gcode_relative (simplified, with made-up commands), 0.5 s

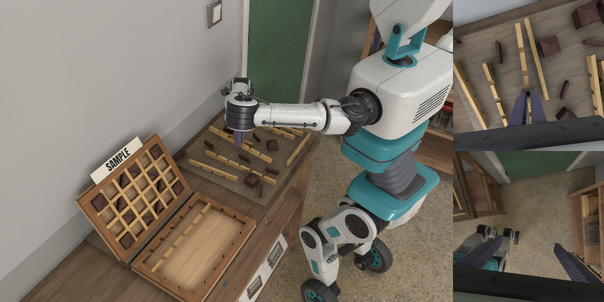R 297 -326 317, 0 0 -100, 0 -100 0, 128. L 433 316 50, 0 0 -100, 20 -98 0, 9. Base. Camera -425 1073 1070, 57 -46 -68, -63 -78 0

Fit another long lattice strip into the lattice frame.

T2 G91 G1 X-60.7 Y76.2 Z28.0 A-0.1 B0.1 C-16.7 S0.2
